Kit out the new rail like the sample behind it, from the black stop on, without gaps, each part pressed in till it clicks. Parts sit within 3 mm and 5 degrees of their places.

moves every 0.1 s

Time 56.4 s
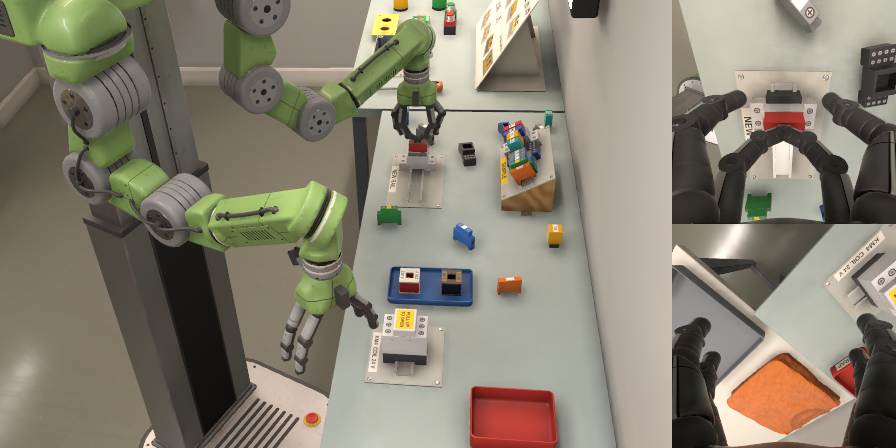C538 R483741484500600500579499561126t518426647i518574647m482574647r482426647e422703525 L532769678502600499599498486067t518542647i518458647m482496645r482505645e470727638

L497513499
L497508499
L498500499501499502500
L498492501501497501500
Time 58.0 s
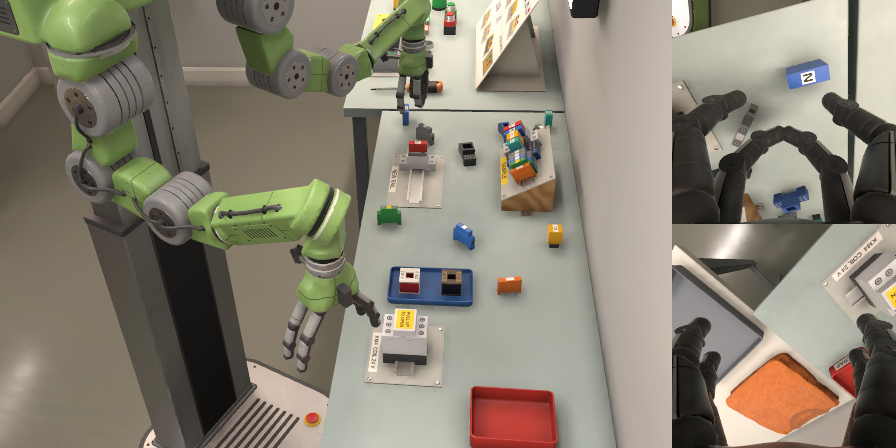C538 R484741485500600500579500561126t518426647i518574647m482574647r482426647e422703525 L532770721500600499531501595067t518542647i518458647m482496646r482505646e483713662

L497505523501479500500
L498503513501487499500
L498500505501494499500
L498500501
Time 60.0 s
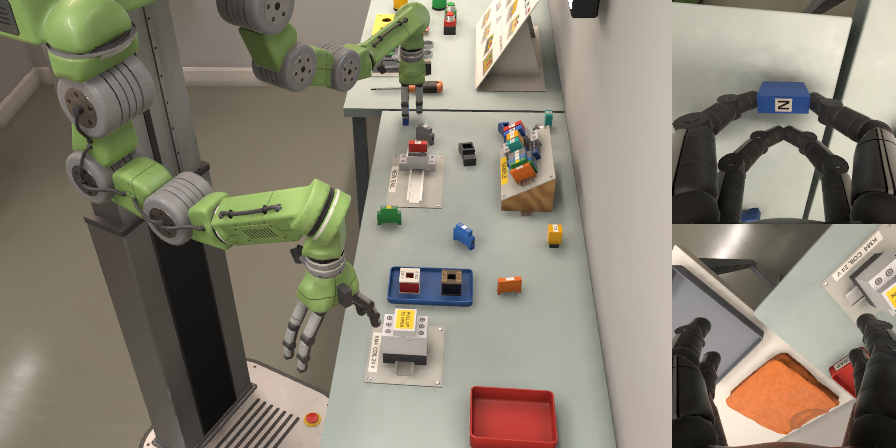C538 R484741485500600500579500561126t518426647i518574647m482574647r482426647e422703525 L532779727500600500509500600038t518526646i518472646m482495645r482505646e484714666

Lm500539470r500460469
hold
hold
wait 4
L499493494500504500500
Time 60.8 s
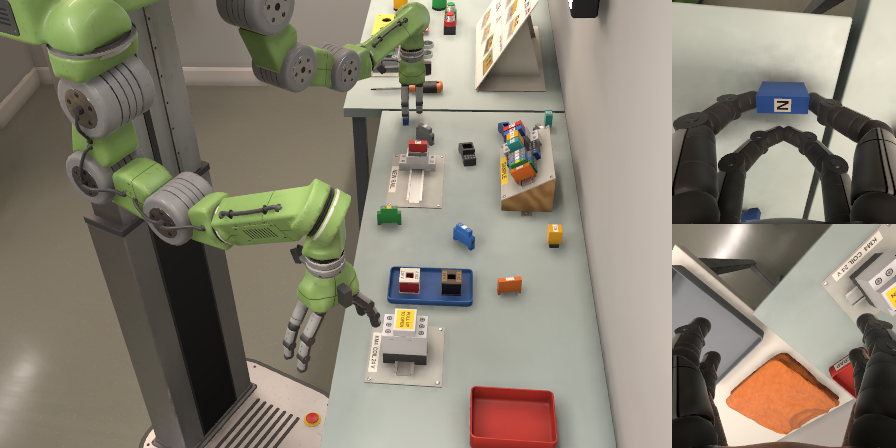C538 R484741485500600500579500561126t518426647i518574647m482574647r482426647e422703525 L532779727500600500509500600037t518525646i518472646m482496645r482505645e484714666

L499486487500508500500
L499474477500516500500
L499465467499523500500
L499460456499530500500
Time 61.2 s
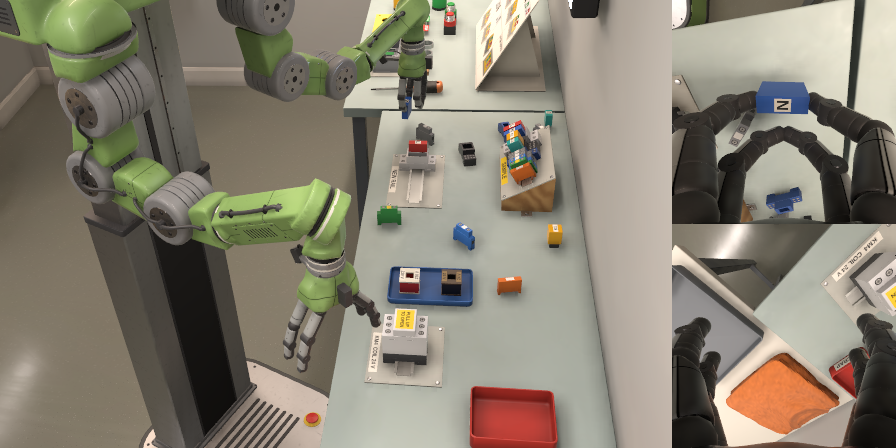C538 R484741485500600500579500561126t518426647i518574647m482574647r482426647e422703525 L532768716500600500535499594037t518525646i518472646m482496645r482505645e481715659

L499463448499535500500
L499473446499539501500
L498484446499539501500
L498493446499539501500
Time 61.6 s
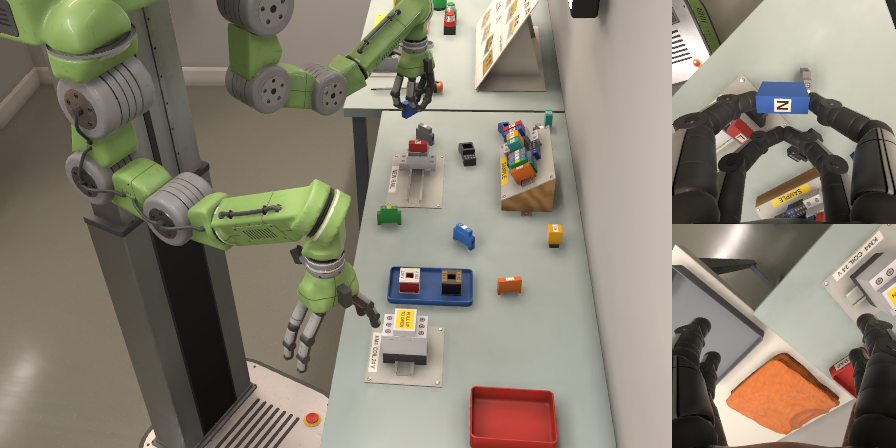C538 R484741485500600500579500561126t518426647i518574647m482574647r482426647e422703525 L532758693500600501578499562037t518525646i518472646m482496645r482505645e476717647

L497498447498540501500e483502472
L496500448498539501500
L496500450499538501500
L496502455499534500500
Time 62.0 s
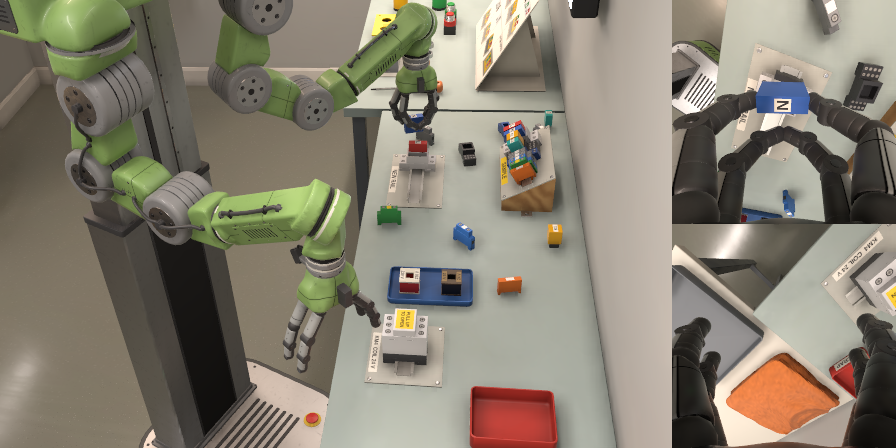C538 R484741485500600500579500561126t518426647i518574647m482574647r482426647e422702525 L531757672500600501599500512037t518525646i518472646m482496645r482505645e469718635

L497504463499528500500
L497511475499519501500
L498516485499512501500
L499514494499506500500
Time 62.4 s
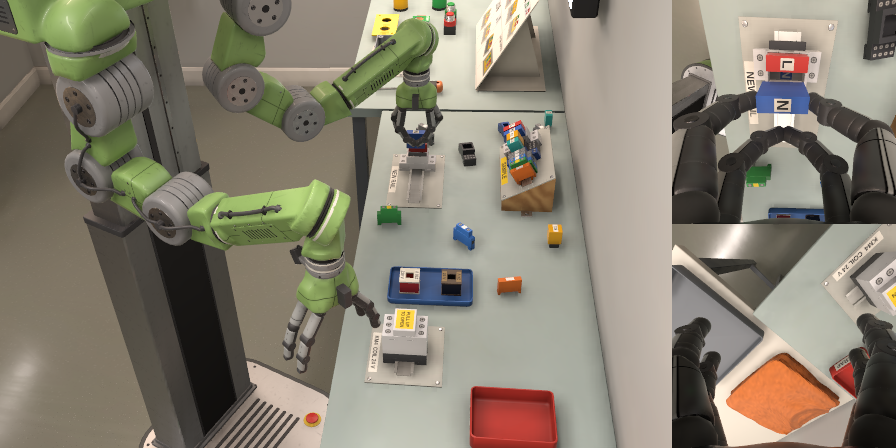C538 R484741485500600500579500561126t518426647i518574647m482574647r482426647e422702525 L530762663499600500599501487037t518525646i518472646m482496645r482505645e464722631

L499509498
L499504500
L499501500
L499500500
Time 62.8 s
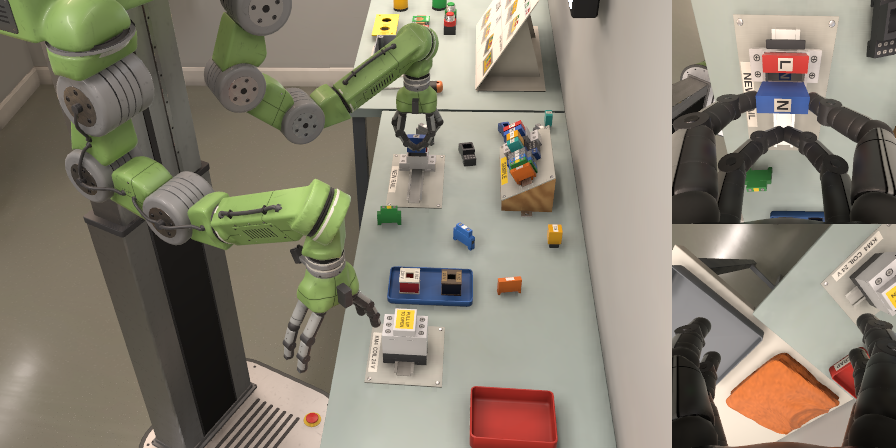C538 R484741485500600500579500561126t518426647i518574647m482574647r482426647e422702525 L530764663499600500599501486037t518525646i518472646m482496645r482505645e464723631

hold
hold
L500502502
L501504505
L500505505
